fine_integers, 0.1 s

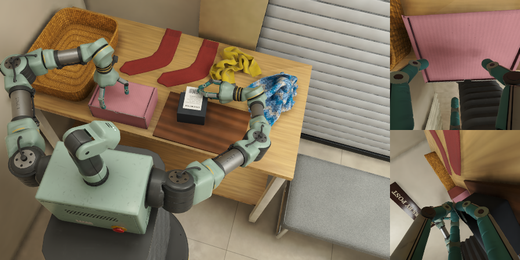R 604 -216 892, 14 95 -26, -88 0 -48, 3, tips 0 -8 147, 9 5 148, -8 5 147. L 479 142 942, -7 0 -100, 38 -92 -3, 113, tips 0 65 146, 56 -32 146, -55 -32 147. Base. Camera -284 -287 2128, 49 5 -87, 16 -99 4
60400,-21585,89179,-15544,10581,6250,279,0,-833,14713,888,504,14752,-843,468,14676,47870,14220,94248,-30613,-6056,1104,11255,0,6472,14624,5552,-3209,14640,-5530,-3218,14702,0,0,0

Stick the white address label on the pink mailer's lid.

60388,-21520,89182,-15551,10578,6258,1,0,-364,14679,788,404,14652,-343,168,14676,47861,14229,94246,-30615,-6056,1106,11285,0,6527,14644,5580,-3236,14635,-5568,-3227,14697,-1,-9,-1
